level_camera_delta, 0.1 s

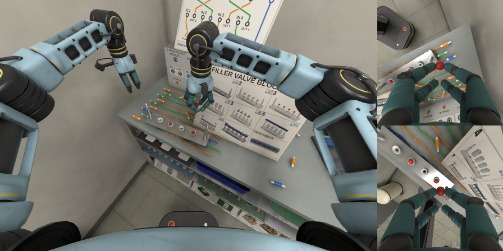R 36 345 362, 0 100 0, 97 0 25, 13, tips 19 -13 131, 19 16 131, -19 10 130, -19 -11 130. L -243 343 481, 0 100 0, -57 0 82, 13, tips 19 14 131, 19 -15 131, -19 -11 130, -19 9 129. Base. Head 0 52. Camera 552, 0 79 61, 100 0 0

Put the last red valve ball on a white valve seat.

R490500500500501500487t500504499i500493498m500500500r500500500 L512500497500500500487t500496498i500507498m500500500r500500500 B500500500
